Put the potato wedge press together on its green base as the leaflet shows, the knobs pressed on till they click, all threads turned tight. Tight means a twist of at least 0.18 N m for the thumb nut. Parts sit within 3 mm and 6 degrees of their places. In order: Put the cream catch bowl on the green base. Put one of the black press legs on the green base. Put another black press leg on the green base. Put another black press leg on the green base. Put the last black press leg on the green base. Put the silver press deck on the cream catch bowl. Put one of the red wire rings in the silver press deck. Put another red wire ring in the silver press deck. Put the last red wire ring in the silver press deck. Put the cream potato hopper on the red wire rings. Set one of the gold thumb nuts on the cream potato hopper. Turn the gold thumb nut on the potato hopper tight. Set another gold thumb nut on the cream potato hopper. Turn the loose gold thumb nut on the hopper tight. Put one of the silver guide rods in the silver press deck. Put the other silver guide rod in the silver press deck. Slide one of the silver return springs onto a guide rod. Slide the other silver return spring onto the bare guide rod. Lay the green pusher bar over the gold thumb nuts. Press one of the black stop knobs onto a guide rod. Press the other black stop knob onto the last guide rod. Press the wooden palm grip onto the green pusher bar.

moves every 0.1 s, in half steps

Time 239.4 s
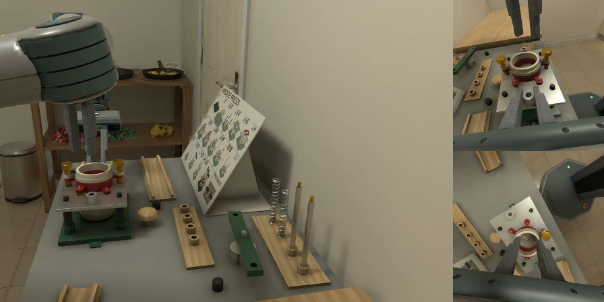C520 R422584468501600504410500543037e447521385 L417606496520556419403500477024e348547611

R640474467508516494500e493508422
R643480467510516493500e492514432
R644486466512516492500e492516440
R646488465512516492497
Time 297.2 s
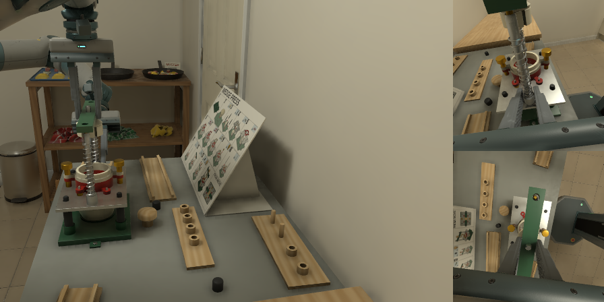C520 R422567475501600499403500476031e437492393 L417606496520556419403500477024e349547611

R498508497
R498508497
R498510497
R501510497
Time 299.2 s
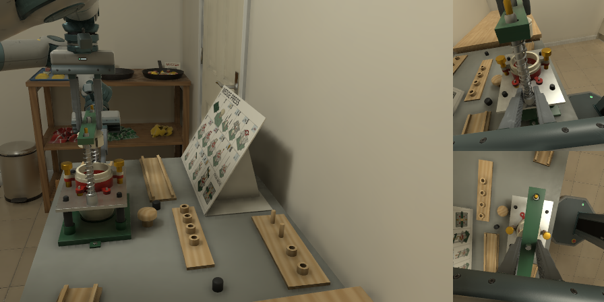C520 R422573475501600499403500476031e438495393 L417606496520556419403500477024e349547611

hold
R499498498
R499500498500500500510
hold
R499500498500500500512
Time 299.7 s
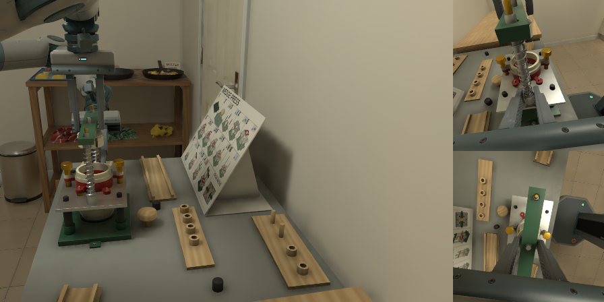C520 R422573475501600499403500476041e438495393 L417606496520556419403500477024e349547611

hold
hold
hold
R498494497
R498474497
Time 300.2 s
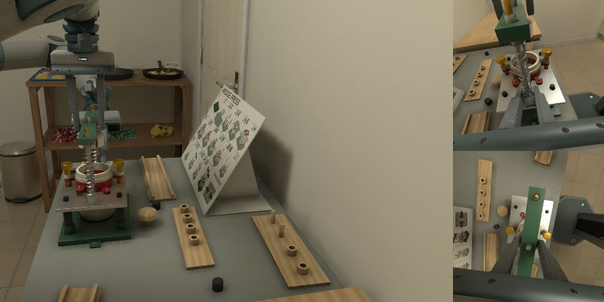C520 R422573475501600499403500476043e438495393 L417606496520556419403500477024e349547611

R501450494e487474492
R511430488
R529428475
R560460449
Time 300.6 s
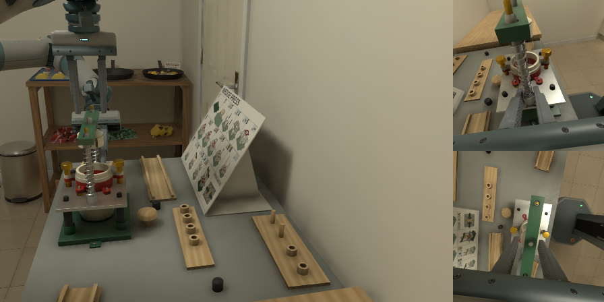C520 R425562473501600499403501476043e436490390 L417606496520556419403500477024e349547611

R588504427
R605542413
R607562412e517562415
R604572414500498500500e514564425
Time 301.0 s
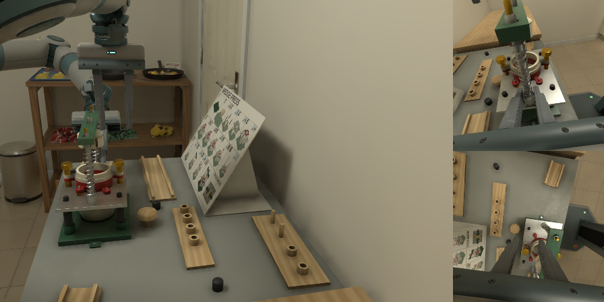C520 R444569458500600500403500476043e438498375 L417606496520556419403500477024e348547611

R600578416e510564430
R599582417
R597584419501500497497
R595586420
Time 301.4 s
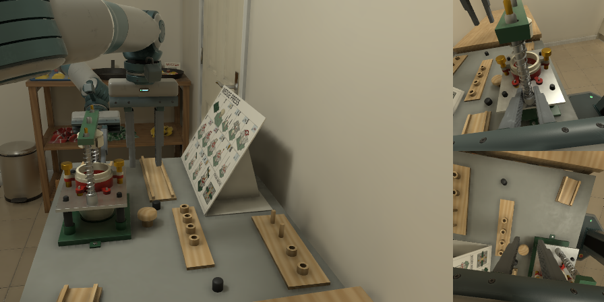C520 R462584443500600500403500475040e440510362 L417606496520556419403500477024e348547611

R596586421
R595588423
R595590423500498500500e503560469
R592594422e504558478
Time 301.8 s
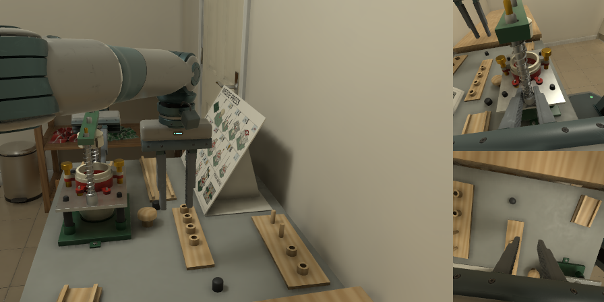C520 R479600429499600500403499474040e440522355 L417606496520556419403500477024e348547611

R591594425e504558485
R587594428e507556495
R583592433
R567578446
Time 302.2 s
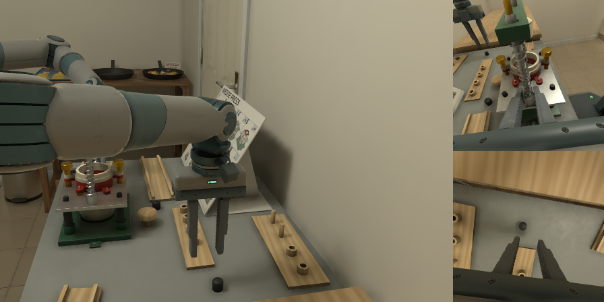C520 R495618417499600500403499474040e441532353 L417606496520556419403500477024e348547611

R546560461
R525534480
hold
hold
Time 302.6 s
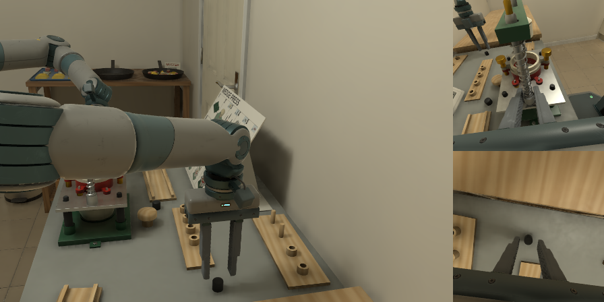C520 R500624413499600500403499474040e442537353 L417606496520556419403500477024e348547611

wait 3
R498498501
hold
R497498502
hold
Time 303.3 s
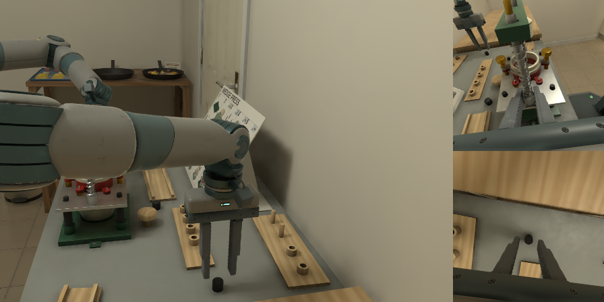C520 R500624413500600500403500474040e442537353 L417606496520556419403500477024e348547611

hold
hold
R499516498
R499534498
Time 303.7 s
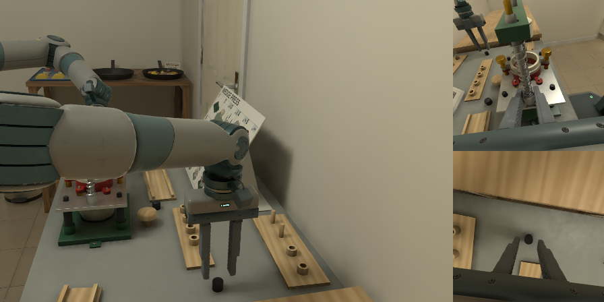C520 R500625413500600500403500474040e442537353 L417606496520556419403500477024e348547611

R499546498
R499542498499498498500
R499526498
hold
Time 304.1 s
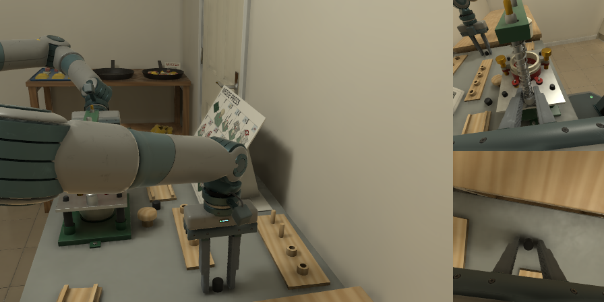C520 R500632413500600500404500473040e442541354 L417606496520556419403500477024e348547611

hold
R498498501502500499469
hold
R499498498
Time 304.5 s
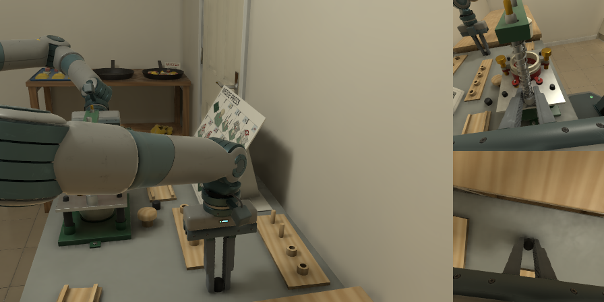C520 R500632413501600500404501473021e442542354 L417606496520556419403500477024e348547611

hold
hold
hold
R495472503
R488444511
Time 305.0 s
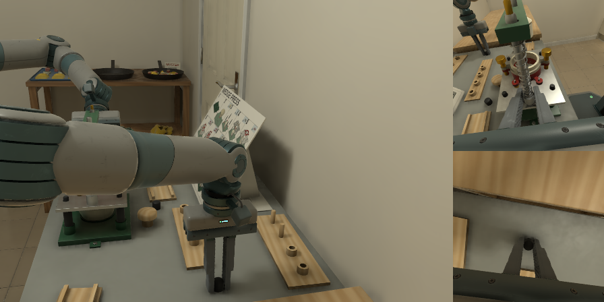C520 R500632413501600500404501473020e442541353 L417606496520556419403500477024e348547611

R470412528
R451400546
R435394564e500440514
R423398575e503438525
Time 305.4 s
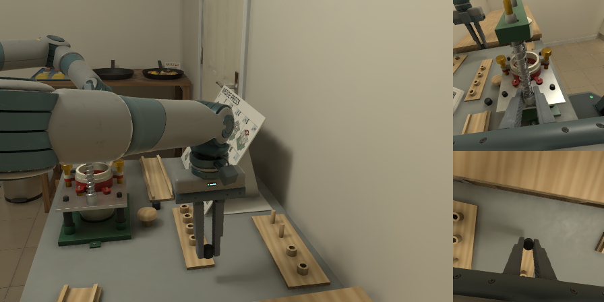C520 R494617419501600500404501473020e441532353 L417606496520556419403500477024e348547611

R416406582499500503500e504440534
R413412585
R412416587
R410418589
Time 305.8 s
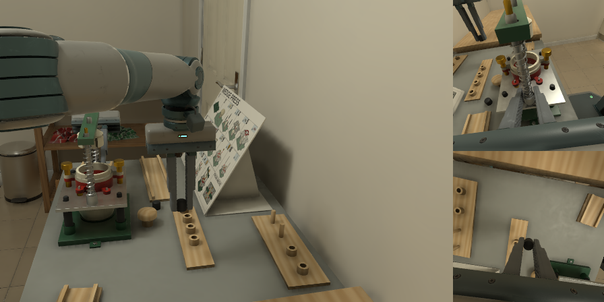C520 R478599436501600500404501473020e442521359 L417606496520556419403500477024e348547611

R407422591
R407424591e503446564
R405428592
R405430592
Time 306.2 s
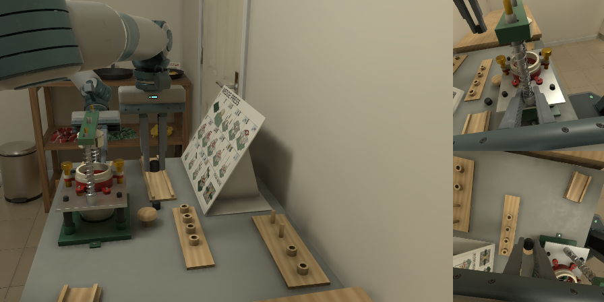C520 R463587451501600500404501473020e442511370 L417606496520556419403500477024e348547611

R404432593
R405432595
R403436596e489448593
R403438596e483446595
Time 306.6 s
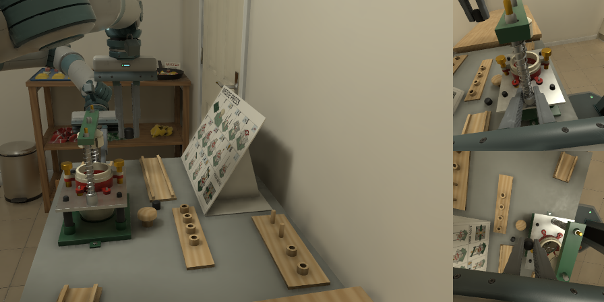C520 R444573470501600499404500473020e441502385 L417606496520556419403500477024e349547611

R401440595e478448598
R401444595e474454600
R402450594e471460603
R407462591e469468599
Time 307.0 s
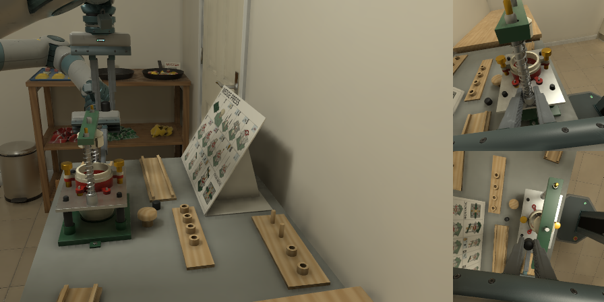C520 R427563488501600499404500473020e436492404 L417606496520556419403500477024e349547611

R427484570
R450506547
R474512523
hold
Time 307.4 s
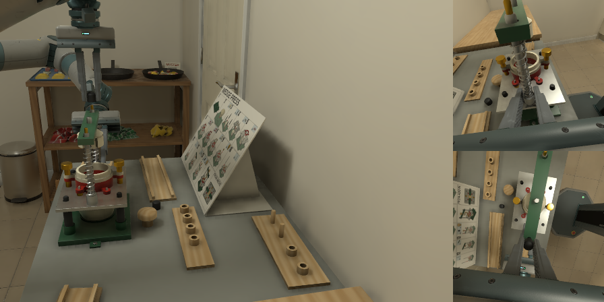C520 R417562498500600499404500473020e433490415 L417606496520556419403500477024e349547611

hold
hold
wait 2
R499498496
R501498494
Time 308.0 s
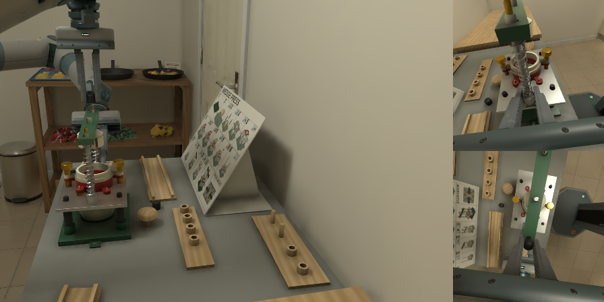C520 R416563499500600500404500473020e433490416 L417606496520556419403500477024e349547611

hold
hold
R498500497
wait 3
R498502497501502502500
R496506498
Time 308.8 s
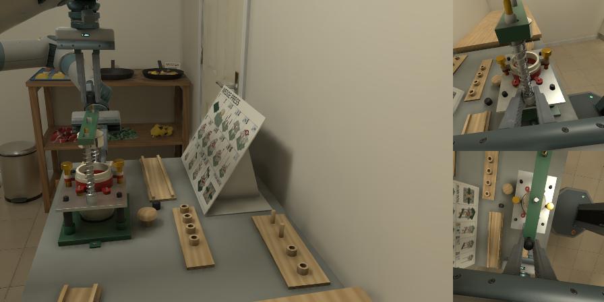C520 R416563498500600500404500474020e433490415 L417606496520556419403500477024e349547611

R496510498
R499510498
R499512498
R499512498
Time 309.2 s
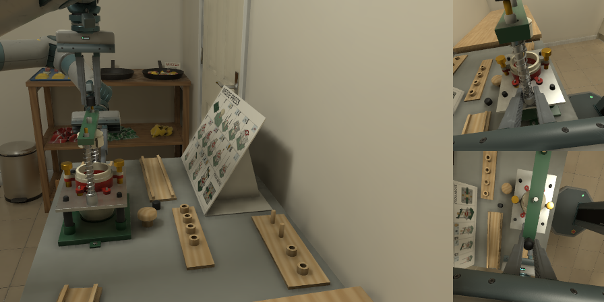C520 R416564499500600500403500474020e434491415 L417606496520556419403500477024e349547611

R498498497 L499498498500500500500
hold
hold
hold
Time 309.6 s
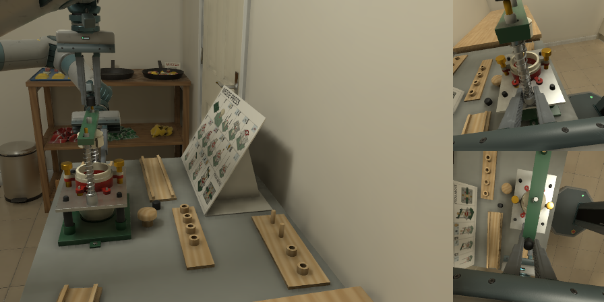C520 R416564498499600500403500474020e434491415 L417606496520556419403500477024e349547611

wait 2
R499498498
R499498498501498497500
hold
R499502498
R499506498
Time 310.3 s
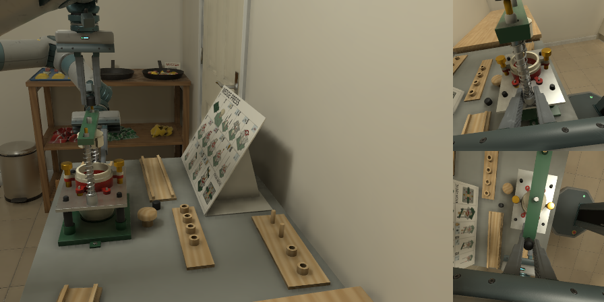C520 R416564499501600500404501473020e434491415 L417606496520556419403500477024e349547611

R499508498
R498508497
R498508497
R498506497
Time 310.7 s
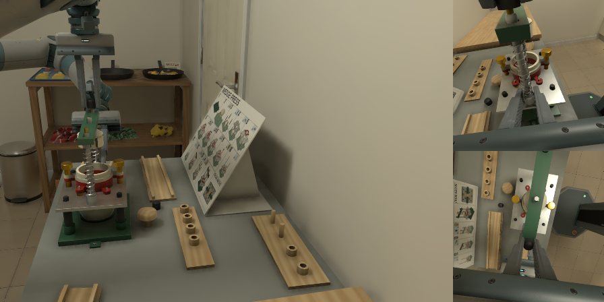C520 R416566499501600500404501473020e434492416 L417606496519556419403500477024e349547611

R499504498
hold
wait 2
R498504497
R498508497
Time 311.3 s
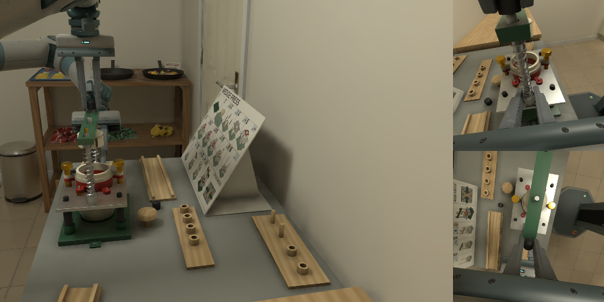C520 R416567499501600500404501473020e434492416 L417606496519556419403500477024e349547611

R498512497
R501518497
R501520497
R501522497
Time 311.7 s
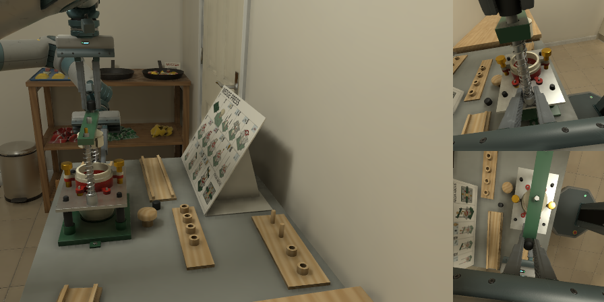C520 R416567499501600501404501473020e435493416 L417606496519556419403500477024e349547611

hold
hold
hold
hold
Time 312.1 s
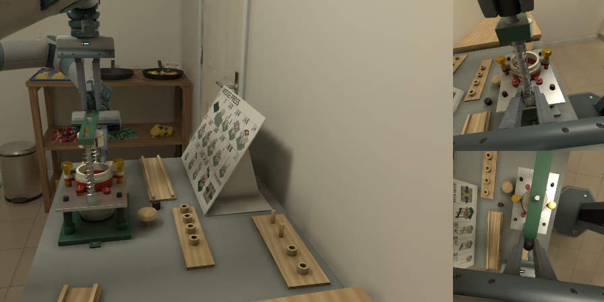C520 R416568499501600501404501473020e435493416 L417606496520556419403500477024e349547611

R498522494498500501500
R498526494
R498522494
R499516496498498501513
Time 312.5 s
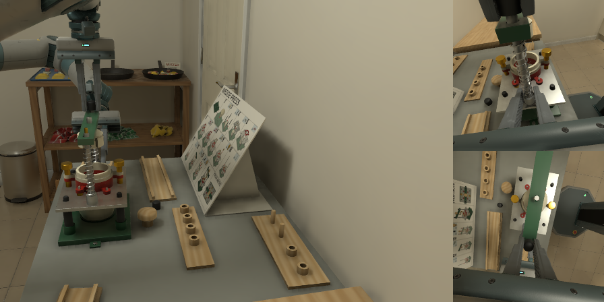C520 R416568499500600500404500474020e435493416 L417606496520556419403500477024e349547611

R499512496
hold
hold
hold
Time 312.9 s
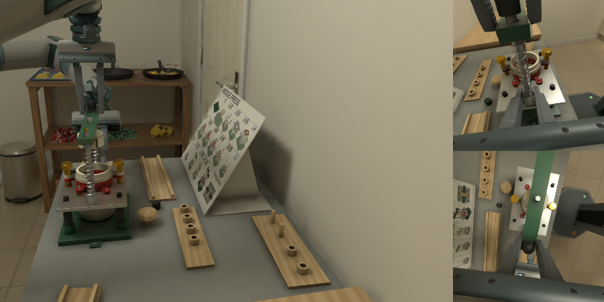C520 R416570498500600500404500473034e435494416 L417606496519556419403500477024e349547611

hold
R499494498
R499476498
R501450497
